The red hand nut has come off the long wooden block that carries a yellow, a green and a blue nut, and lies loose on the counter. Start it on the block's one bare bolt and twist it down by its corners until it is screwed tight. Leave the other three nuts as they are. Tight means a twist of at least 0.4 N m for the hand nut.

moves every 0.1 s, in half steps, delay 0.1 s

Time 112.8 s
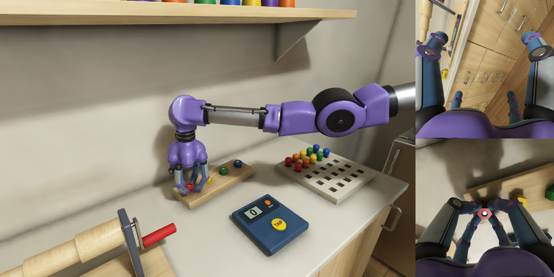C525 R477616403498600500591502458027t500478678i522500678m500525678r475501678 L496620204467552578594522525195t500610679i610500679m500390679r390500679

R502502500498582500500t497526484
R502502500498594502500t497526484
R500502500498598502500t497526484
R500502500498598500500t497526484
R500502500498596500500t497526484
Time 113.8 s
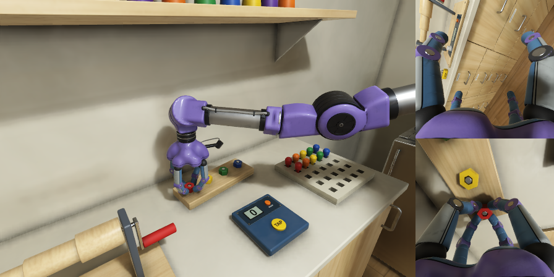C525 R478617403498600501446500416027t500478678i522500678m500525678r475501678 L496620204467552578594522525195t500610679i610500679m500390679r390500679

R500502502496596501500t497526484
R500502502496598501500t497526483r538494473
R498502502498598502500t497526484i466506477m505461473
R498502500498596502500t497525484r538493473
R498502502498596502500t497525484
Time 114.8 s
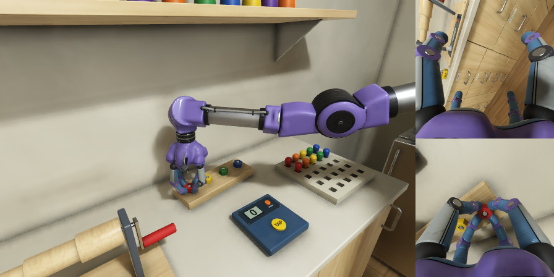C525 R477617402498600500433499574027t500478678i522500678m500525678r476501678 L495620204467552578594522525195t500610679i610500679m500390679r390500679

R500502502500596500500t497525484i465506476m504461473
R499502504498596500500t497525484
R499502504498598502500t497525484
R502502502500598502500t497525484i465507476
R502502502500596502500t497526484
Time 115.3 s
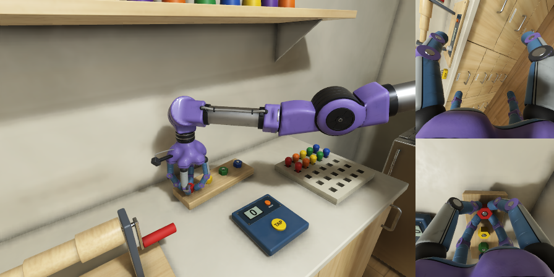C525 R477617402498600500518500598027t500478678i522500678m500525678r476501678 L495620204467552578594522525195t500610679i610500679m500390679r390500679

R500502502498596500500t497526484
R502502502498584500500t497525484r538492474
R502502502500560500500t497526484
R502502502502534500500t497526484
Rt497526484
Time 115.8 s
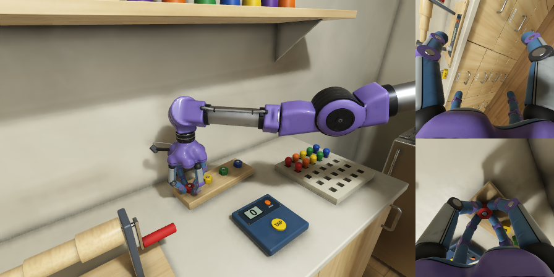C525 R477617403498600500579501562027t500478678i522500678m500525678r475501678 L495620204467552578594522525195t500610679i610500679m500390679r390500679

R500502500500502500500t497526484
Rt497526484
Rt497526484
R502500502t499513493i481504490m502479489r521496489
R502498502t500500499i499500500m500499500r501500500
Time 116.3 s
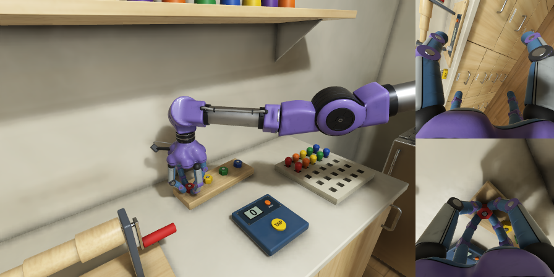C525 R477617403498600500580501559027t500478678i522500678m500525678r475501678 L495620204467552578594522525195t500610679i610500679m500390679r390500679

R500494500t500498500i502500500m500502500r498500500
R500492500t500497500i504501500m500504500r496500500
R500492500500478500500t500493499i509501499m501508499r493500499
R500496500502440500500t500492500i509501500r492500500
R500500500502414500500t500494500i506500500m500504500r496499500
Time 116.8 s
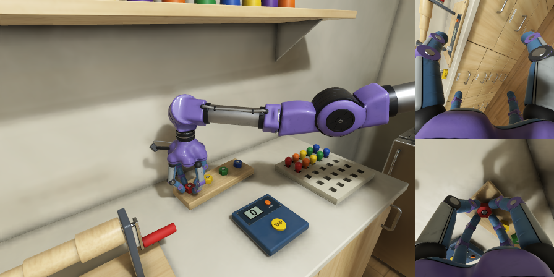C525 R477616403498600500572501569040t500471678i529500678m500530678r470501678 L496620204467552578594522525195t500610679i610500679m500390679r390500679

R500502498502406500500t500498501r499499501
R500500500502406500500
R500500500502406498500
R500500500502406498500
R500502498502406500500
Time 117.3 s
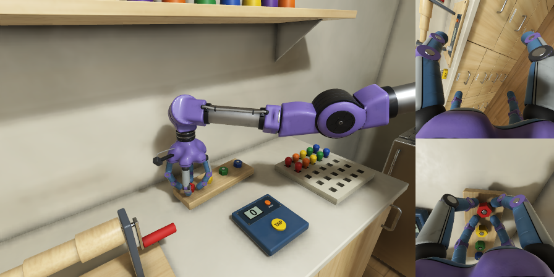C525 R477616403498600501492499600046t500467679i533500679m500533678r467500679 L495620204467552578594522525195t500610679i610500679m500390679r390500679

R500504498500408500500
R500502500500434498500
R500498500500472500500
hold
hold
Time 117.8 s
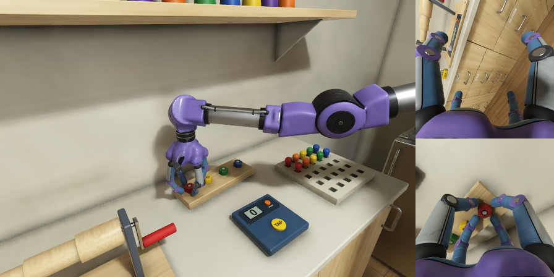C525 R477616403498600500440499580046t500467679i533500679m500533678r467500679 L496620204467552578594522525195t500610679i610500679m500390679r390500679

Rt500503500i498500500m500499500r502500500
Rt500506500i495500500m500496500r505500500
hold
Rt500506500i495500500m500496500r505500500
Rt500506500i495500500m500496500r505500500
Rt500506500i495500500m500496500r505500500
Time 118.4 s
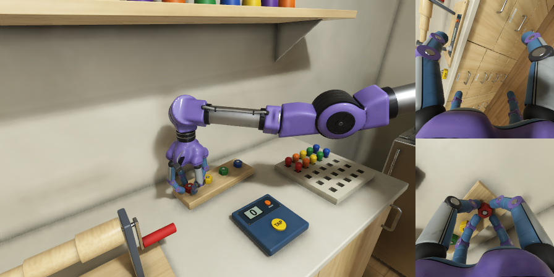C525 R477616403498600500440499580036t500473679i528500679m500529678r472500679 L495620204467552578594522525195t500610679i610500679m500390679r390500679

Rt500500499i495500500m500496500r505500500
Ri499500500m500495501r501500500
Rt500511495i489500494m500490495r512500494
Rt500522489i475500485m500476486r526500484
Rt500527486i467500479m500469479r534501478
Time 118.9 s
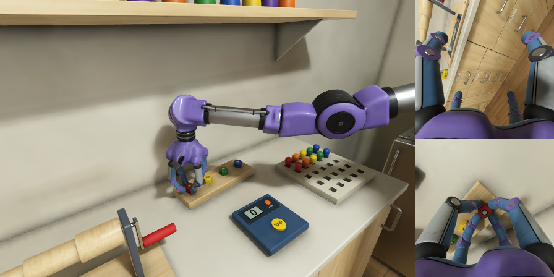C525 R477616403498600500440499580031t500475679i525499679m500525680r475499680 L496620204467552578594522525195t500610679i610500679m500390679r390500679

R498502502500512500500t500524487i470499481m500471481r531500481
R498504502500526500500t500525485i467499478m499467478r534500478
R498506502500534500500t500528483i463499475m499464475r537500475
R500508500500538500500
R500508500500556500500i463498475
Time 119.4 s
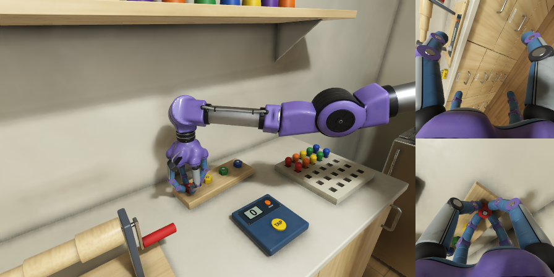C525 R477617403498600500454499589027t500477679i523501678m500525678r476500678 L496620204467552578594522525195t500610679i610500679m500390679r390500679

R500508502500580500500
R500508502500582500500
R500508502500566500500
R500508502500552500500
R500508502500548500500m496464475
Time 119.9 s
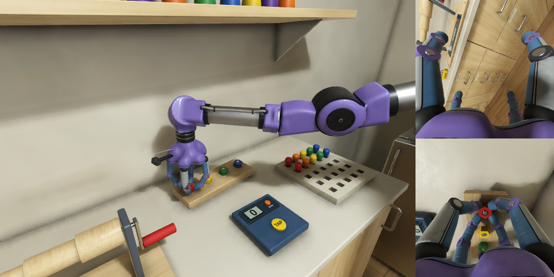C525 R477617403498600500513500599027t500478679i524500678m502525678r477501678 L496620204467552578594522525195t500610679i610500679m500390679r390500679

R500508500500550500500
R502508500500550500500i462501474m492463475r534496476
R502508500500538500500i461502474m489463475r533494477
R502508500500520500500
R502508500t501528483i461505474m486463475r532492478
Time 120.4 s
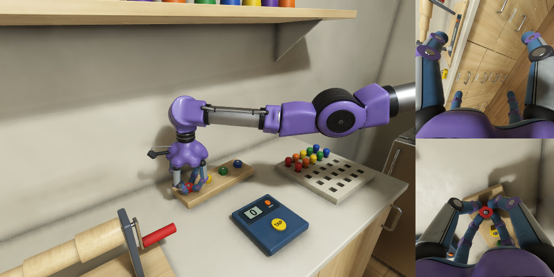C525 R477617403498600501550501587028t500478679i526497679m508525678r480504677 L496620204467552578594522525195t500610679i610500679m500390679r390500679

hold
Rt501528483i460506473m485463474r532491478
R502506500498500498500t501515492i478503489m495479489r517496490
R502504500498488498500t500499500i499500500m500499500r501500500
R502502500500486498500t500498500i502500500m500502500r498500500
